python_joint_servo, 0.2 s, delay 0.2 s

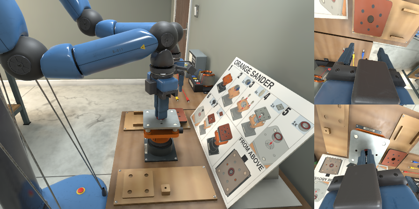R joints -7 11 93 0 -104 165, 500 -161 134, 0 0 -100, -38 92 0, 8. L joints -15 26 66 0 -92 -77, 573 83 109, 0 0 -100, -100 4 0, 72. Torso joints 831. Base. Camera 424 -671 443, 11 87 -47, 99 -11 2
right.servo_j([-0.130, 0.193, 1.616, -0.002, -1.807, 2.879])
right.gripper.move(0.008)
left.servo_j([-0.263, 0.451, 1.157, -0.001, -1.606, -1.352])
left.gripper.move(0.072)
torso.move(0.831)
base.move(0.000, 0.000, 0.000)

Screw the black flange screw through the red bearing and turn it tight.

right.servo_j([-0.129, 0.192, 1.624, -0.001, -1.814, 2.452])
right.gripper.move(0.023)
left.servo_j([-0.263, 0.451, 1.158, -0.001, -1.607, -1.351])
